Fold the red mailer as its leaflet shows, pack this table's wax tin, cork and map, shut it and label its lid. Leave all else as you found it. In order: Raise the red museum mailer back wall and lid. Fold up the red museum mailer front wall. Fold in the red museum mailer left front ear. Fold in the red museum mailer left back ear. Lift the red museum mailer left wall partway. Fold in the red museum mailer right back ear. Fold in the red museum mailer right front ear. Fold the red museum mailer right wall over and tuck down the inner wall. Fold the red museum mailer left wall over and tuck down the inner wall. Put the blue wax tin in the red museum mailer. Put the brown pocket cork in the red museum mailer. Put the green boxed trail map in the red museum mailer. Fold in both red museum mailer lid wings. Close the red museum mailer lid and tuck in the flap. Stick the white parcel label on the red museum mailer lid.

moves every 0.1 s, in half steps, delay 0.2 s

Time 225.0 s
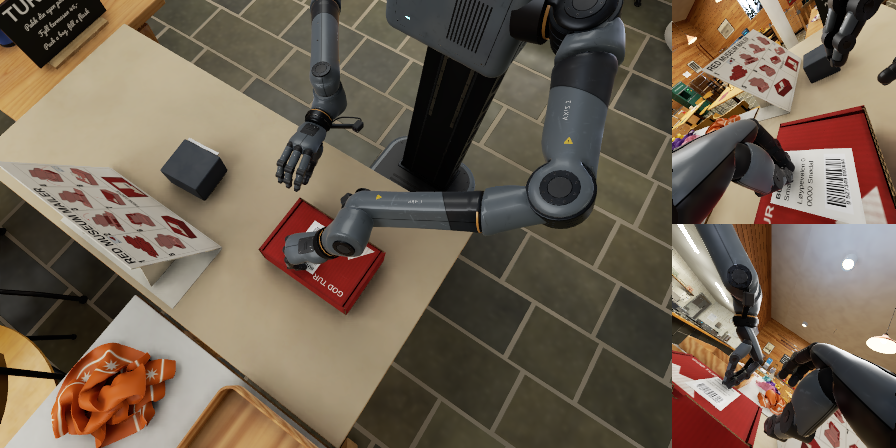C569 R463715353471563428475422442054t517511624i527582625m506582625r484582621e482689491 L476729313500600500600500500000t516457623i524448625m506450624r487449621e583649310

R422474518508492500500 L514516520
R448484510504496499500 L504526507
L500526500
R498500500502500500500 L502516500t501493498i500504498
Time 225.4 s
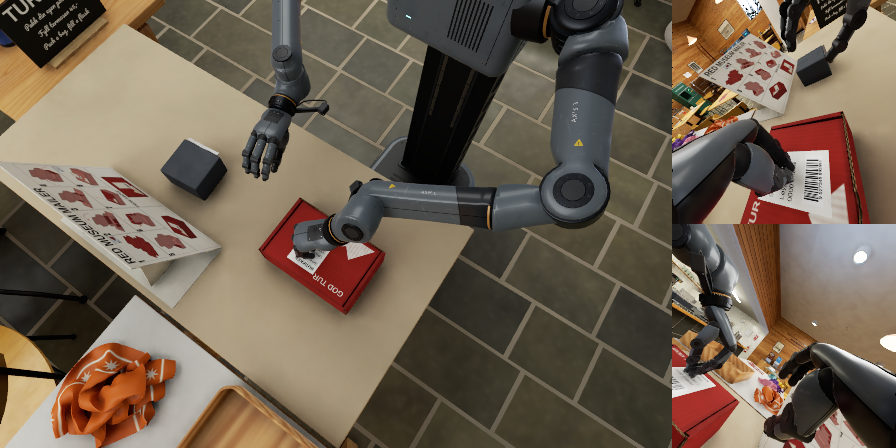C569 R450710356475566430477425438054t517511624i527582625m506582625r484582621e466674493 L478731317500600500600500501000t516457623i524448625m506450624r487449621e586652310

L504508501t501495499i500503499m500501500
L504496501t502491497i500505498m500502499
L505482505t502490497i499506498
L515474522t501491497e518484494
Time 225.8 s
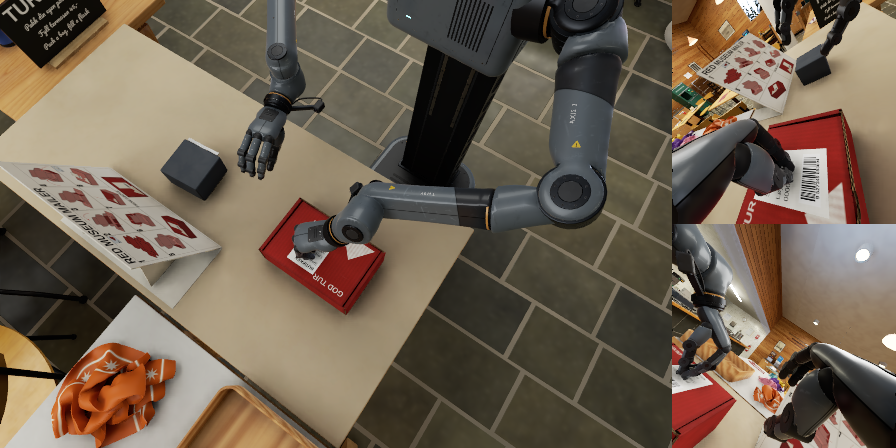C569 R450710356475567430477426437054t517511624i527582625m506582625r484582621e465673492 L479732317500600500600500501000t516458623i524448625m506449624r487449621e586652310

L528480540
L526502535t501493497i500505498
L516520520m500502499
L504528507t502492497i500506498
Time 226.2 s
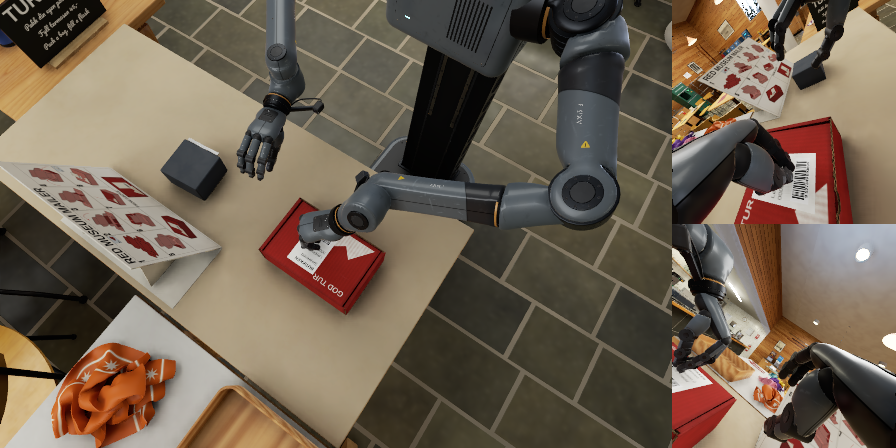C569 R450710357475567430477426437054t517511624i527582625m506582625r484582621e465673492 L483729323500600500600500501000t516457623i524448625m506449624r487449621e591652309

L500526500t502490497i499507498m500503499
L500516500t501497499i500503499m500501500
L502508499t501495499
L502496499t501493498i500504498m500501499
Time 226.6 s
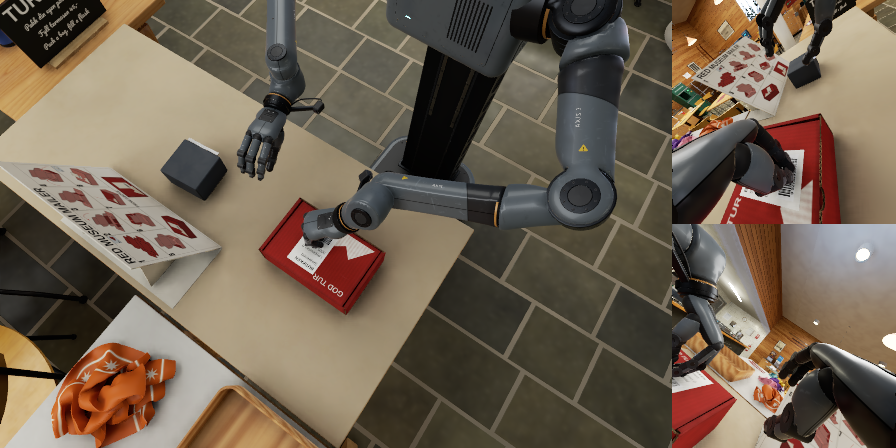C569 R450710357475567430477426437054t517511624i527582625m506582625r484582621e465673492 L483732324500600500600500500000t516458623i524449625m506450624r487449621e591654310

R499502498 L502476499t502491497
L510442494500494502500t501501499i500497500m500494500r499492501
L523418489499486504500t500519501i502484501m500483501r498479501
L545420482499482504500t501526501i502476501m500471502r498476500
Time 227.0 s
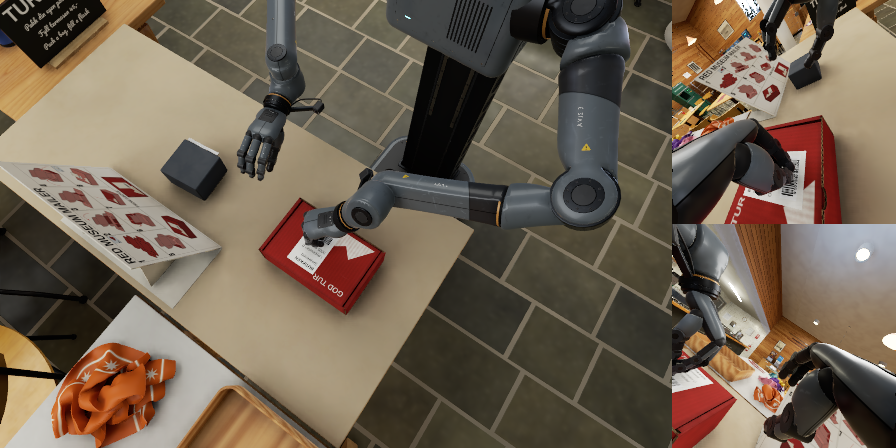C569 R450711356475567430477426437054t517511624i527582625m506582625r484582621e465673492 L484726324500600500600500502000t516457623i524447625m506448624r487447621e593651309

L565436470499480504500t500528500i502476500m500479500r498478499e575460497
L576454459501480504500i502484499m500487499r499487499e585458504
L581464454501482504500m500494499r499493499
L583470454499482504500
